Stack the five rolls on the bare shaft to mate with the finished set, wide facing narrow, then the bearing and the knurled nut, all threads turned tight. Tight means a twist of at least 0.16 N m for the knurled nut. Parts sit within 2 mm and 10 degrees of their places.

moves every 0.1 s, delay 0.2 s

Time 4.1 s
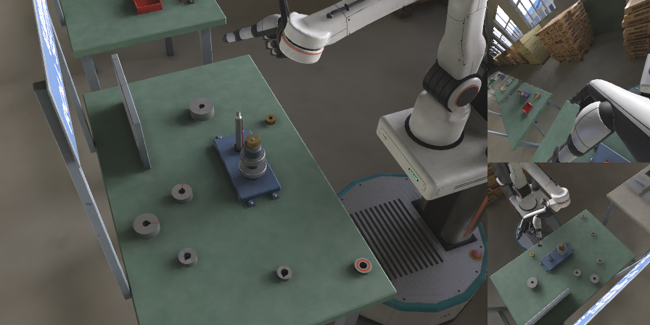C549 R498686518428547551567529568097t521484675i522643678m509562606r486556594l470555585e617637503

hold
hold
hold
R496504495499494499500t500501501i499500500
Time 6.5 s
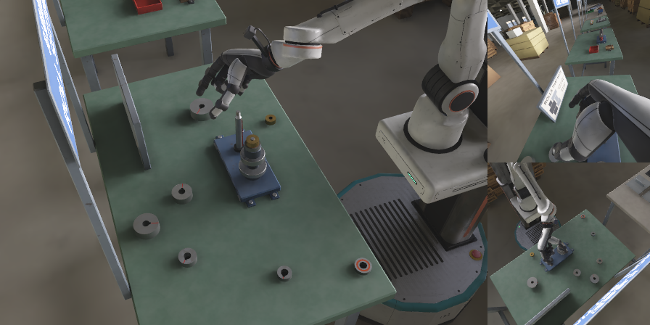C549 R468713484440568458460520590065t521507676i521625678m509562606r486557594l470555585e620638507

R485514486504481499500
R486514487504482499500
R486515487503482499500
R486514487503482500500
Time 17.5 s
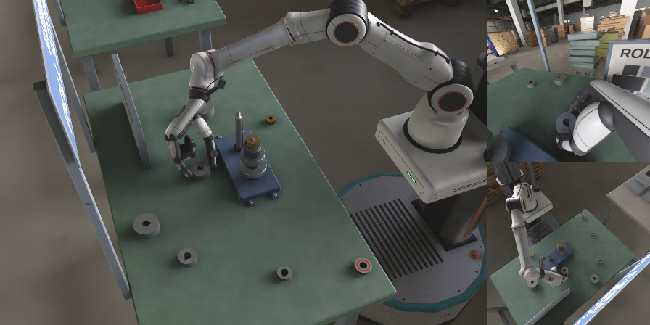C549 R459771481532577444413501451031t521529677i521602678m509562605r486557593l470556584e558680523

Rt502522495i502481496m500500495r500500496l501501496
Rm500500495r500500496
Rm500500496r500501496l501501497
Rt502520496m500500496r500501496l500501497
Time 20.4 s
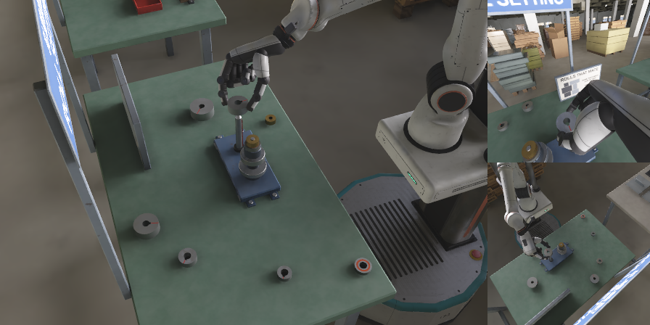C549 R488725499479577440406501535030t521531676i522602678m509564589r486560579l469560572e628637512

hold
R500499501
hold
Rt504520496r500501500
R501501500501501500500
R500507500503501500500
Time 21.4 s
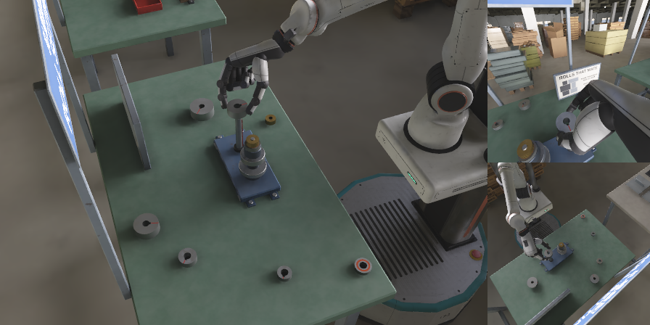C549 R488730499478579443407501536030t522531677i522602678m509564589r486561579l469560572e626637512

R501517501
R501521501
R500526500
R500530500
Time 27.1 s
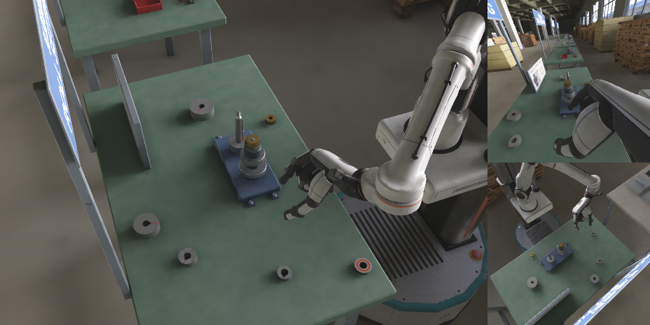C549 R518733419436577501501500600051t521516677i522616678m509562605r486557594l470555585e611650470

R513538462499514499500
R512537464499514499500
R511535466499512499500
R510532469499511499500
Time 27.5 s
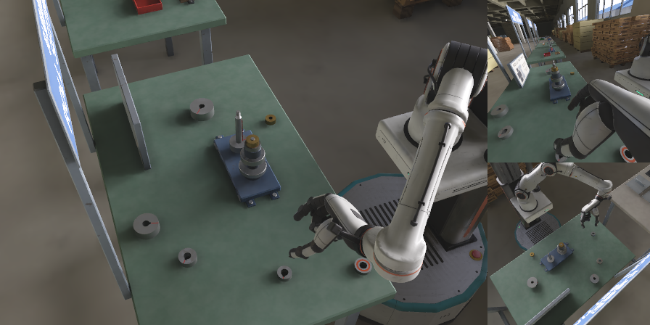C549 R525750401438576517526499597051t521516677i522616678m509562605r486557594l470555585e603670449

R509526476499509499500
R506520484499506499500
R503511491499503500500
hold
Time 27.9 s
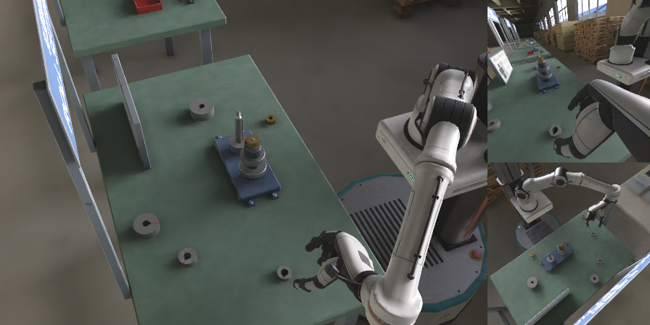C549 R528759392440576524537500593051t521516677i522616678m509562605r486557594l470555585e599690437

hold
R500500501500499499500
hold
R501500501
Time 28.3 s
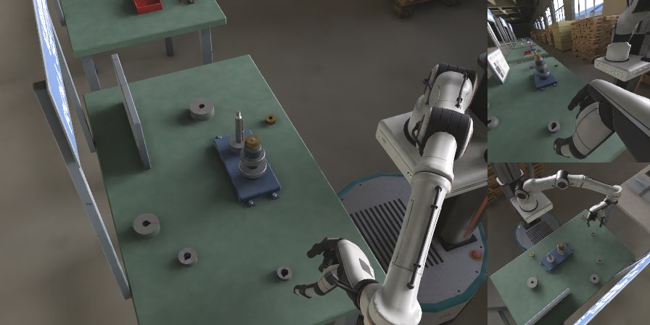C549 R528761391440576524538500593051t521516677i522616678m509562605r486557594l470555585e599693436

hold
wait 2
R501499503
hold
hold
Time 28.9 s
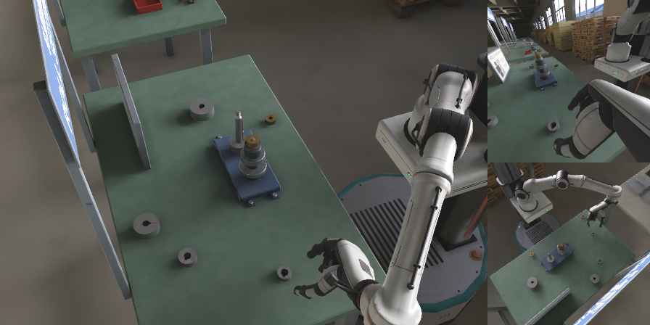C549 R528761391441577524538500593051t521516677i522616678m509562605r486557594l470555585e599693436

hold
R494506506t500504500i500496500
R486514510t500510500i500490500
R480520513t500512500i500488500
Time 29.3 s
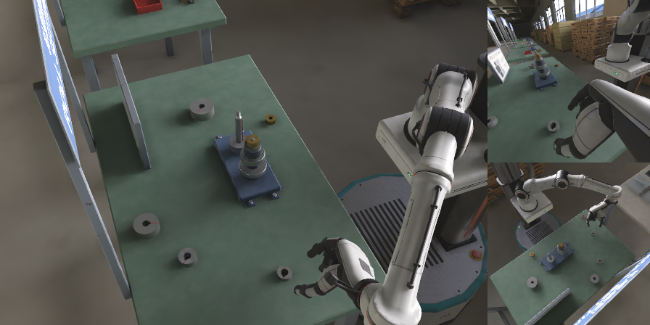C549 R527762392441577524538500593050t521517677i522615678m509562605r486557594l470555585e599692436

R480522513t500511500i500488500
R482520510t500510500i500488500
R487514507t500510500i500488500
R493507504t500510500i500488500
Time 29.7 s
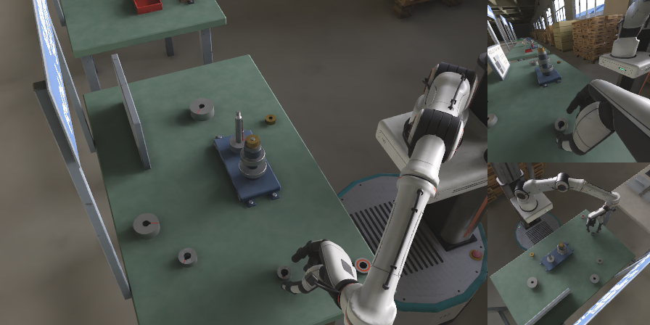C549 R519771397441577525538499592029t521530677i522601678m509562605r486557594l470555585e594696437

Rt498510500i500488500
Rt498511500i500493500
Rt499502499i500496499
Rt499507497i501491497m500500497r500500497l500501498
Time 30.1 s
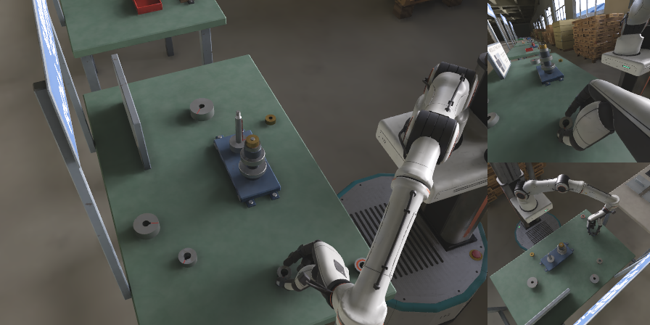C549 R517772398440576524538500593017t523538678i522592679m509562605r486557594l470555585e593697437

Rt499512496i501485495m500499495r500500496l501500496
Rt499515496i501484495r500500496l501501496
Rt500516496m500500495r500500496l501501496
Ri502485496m500500495r500500496l501501496
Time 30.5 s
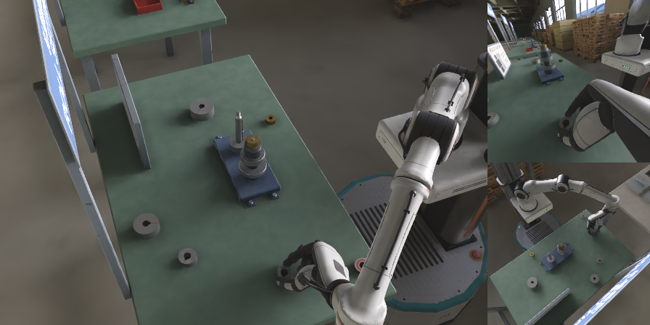C549 R517772398440576524538500593016t523538677i522590678m509561601r486557590l470555581e593697437

Rr500500496
R501503501499500499500m500500496r500501496l500501497
Rt499516496m500500496r500501496l500501497
hold
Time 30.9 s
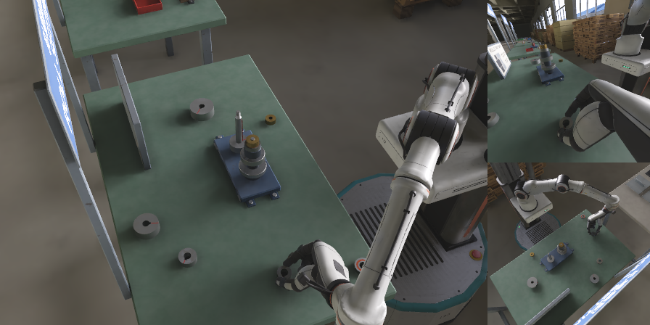C549 R517772398440577524538500593016t523539677i522590678m509562596r486557586l470557577e593697437

Rm500500496r499501496l500501497
hold
Rm500501497r499502498
Rm500502498r500502498l500501499
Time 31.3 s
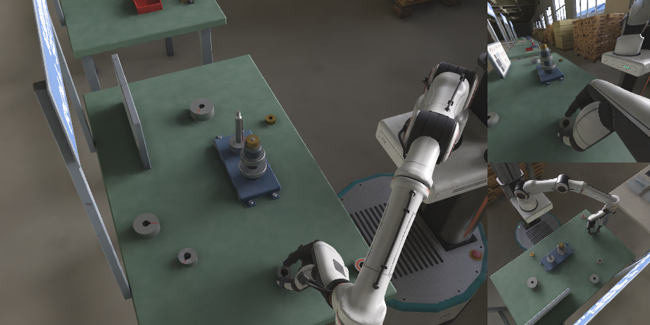C549 R517772398441577524538500593016t523539677i522590678m509562591r486558581l470558573e593696437

hold
R500501502500499500500
R500492503500495500500
R500482507500491499500
R498472514499487500500
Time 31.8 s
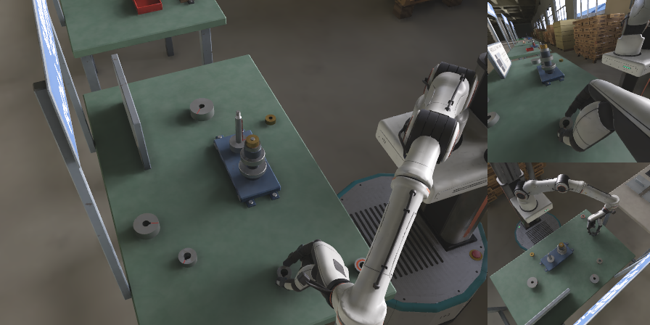C549 R516772398440577523535499594017t522539676i521590678m509564589r486560580l469559572e594694438

R497469521499484500500
R495468529500483500500
R493469534500483499500
R491470536500482499500
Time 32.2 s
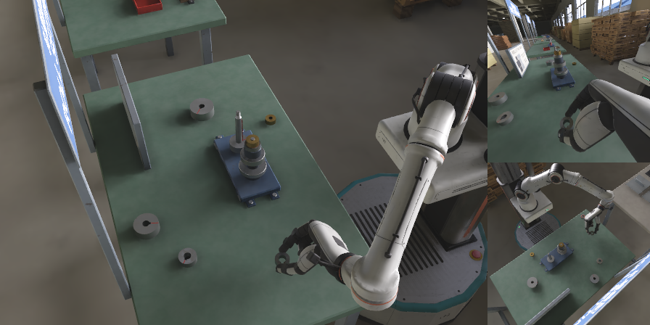C549 R514760405436577508513500599017t521539676i521590678m509564589r486560580l469559572e600671449

R492470537500482500500t502515497r499501499
R492470536501483500500
R491470537501483500500
R491471536500482500500
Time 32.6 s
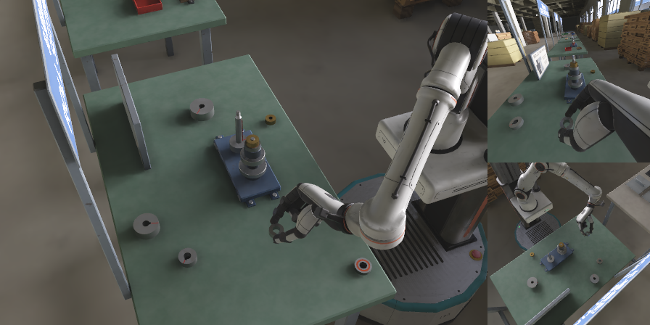C549 R511748419437577490485501599017t521539677i521590678m509564589r486560579l469559572e608651470

R490470537500482501500
R490469536501483501500
R490470535501483500500
R490470536501482500500t503516496r500501500
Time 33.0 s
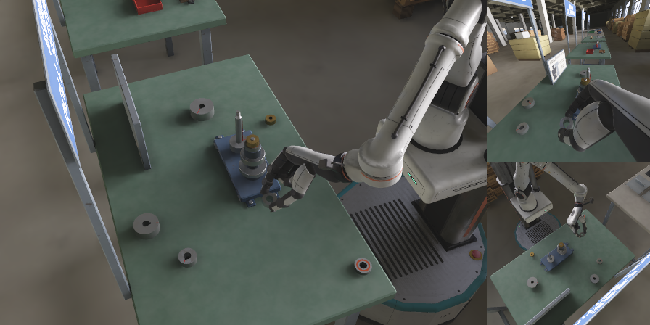C549 R507736433442577473459501591017t521539677i521590678m509564589r485561579l469559572e619640492

R490470536500483501500
R489470536500483501500
R489472535500482500500
R490475532500484500500
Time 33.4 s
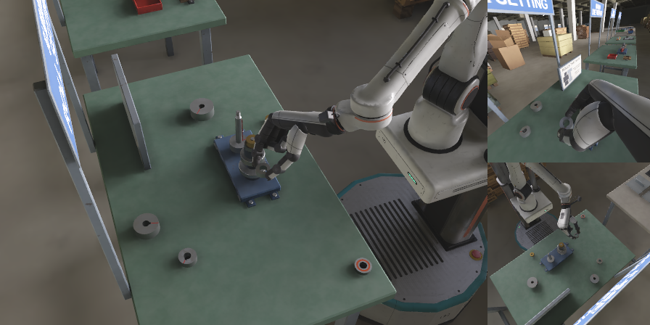C549 R503724447452577458436501577017t523539677i521590678m509564589r486561579l469559572e633637510

R491480528501487501500
R492484524501488501500
R493488520500490500500
R495490516500493501500
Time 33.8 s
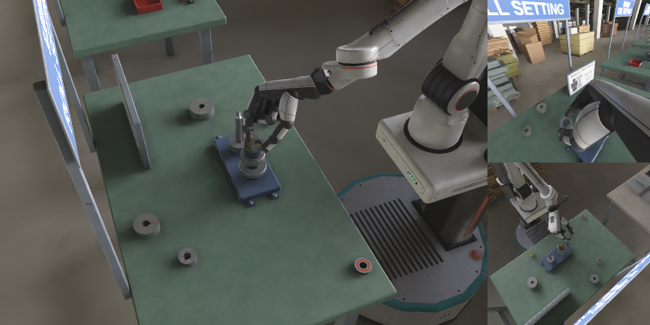C549 R499715459463577448419501558017t523539677i521590678m509564589r486561579l469559572e643637515

R496493514500494501500
R496494513500494500500
R495494513500493500500
R495496514500493500500
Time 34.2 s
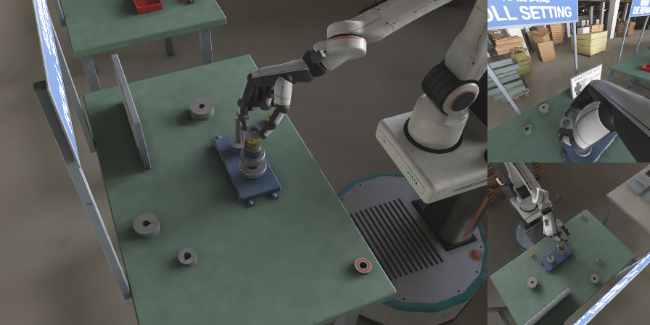C549 R498713464468577444414501551017t523539677i521590678m509564589r486561579l469559572e645638514

R496497514500493500500
R497498513500493500500
R496497513500493501500
R496497513500493501500
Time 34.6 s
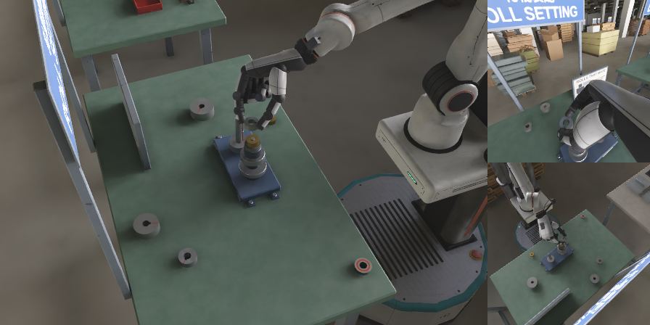C549 R496712470475577441409501540017t523539677i521590678m509564589r486561579l469559572e643637512

R495498515500492500500
R494500518500490500500
R493501520500488500500
R492504523500486500500
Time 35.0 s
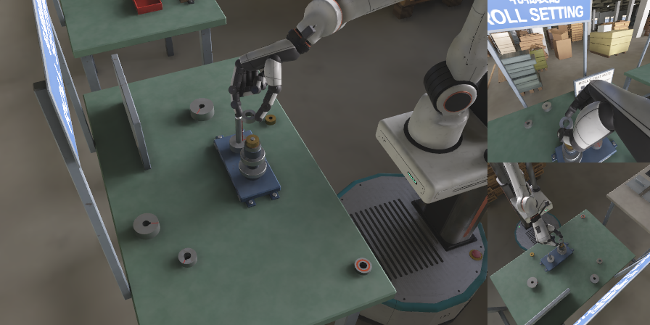C549 R494711476482577438405501530017t523539677i521590678m509564589r486561579l469559572e639637511

R490507528500483501500
R489512530500482501500
R489516531500482500500
R489520529499482500500
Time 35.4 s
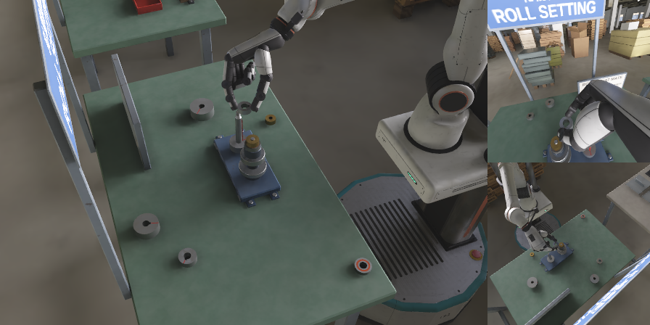C549 R491714487496577436400500506017t523539677i521590678m509564589r486561579l469559572e624637512

R490523528499482500500
R492522524500485500500
R494518519500489500500
R497510510500494500500
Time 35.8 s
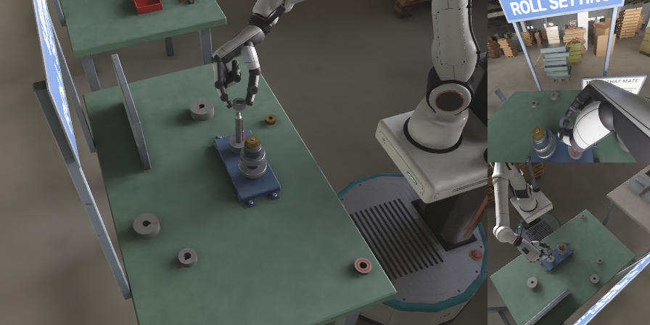C549 R488724499513576437402501480017t523539677i521590678m509564589r486561579l469559572e604642520

hold
hold
R502498499500500500500
Rt500515496
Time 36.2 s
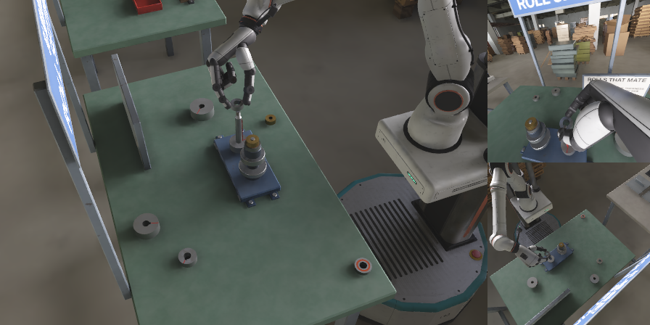C549 R487727502517576438403501475017t523539677i521590678m509564589r486561579l469559572e599645523

R501500499
R502504496500500501500
R503508494
R503511495
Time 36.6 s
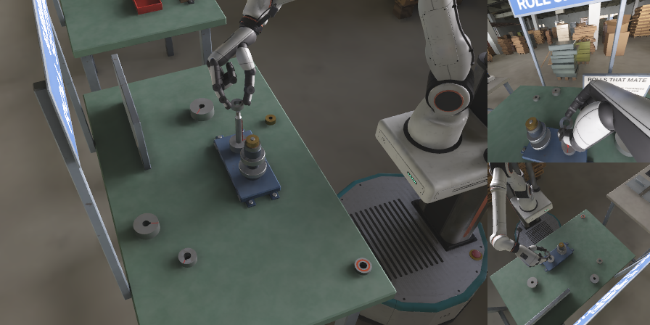C549 R487727501517576437403500475017t522539677i521590678m509564589r486561579l469559572e599645523

R502513498
R501515499
R501515500
R501515500
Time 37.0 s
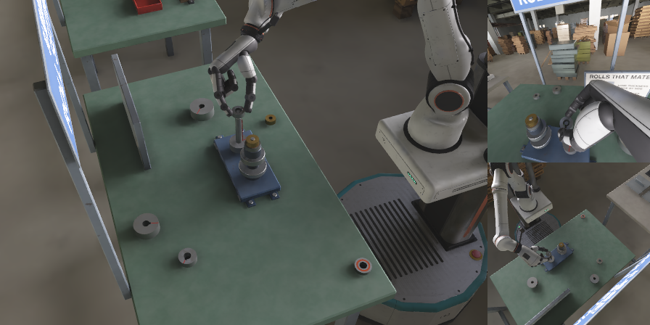C549 R487733500516576437403500475017t522539677i521590678m509564589r486561579l469559572e598645523

R501518500
R501522500
R501527500
R501530500
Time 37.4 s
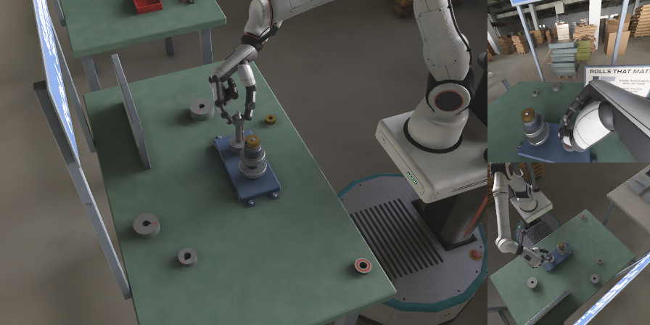C549 R487742500516576437403500475017t522539677i521590678m509564589r486561579l469559572e595647524

R501529500
R501524500
R502520501
R502514500
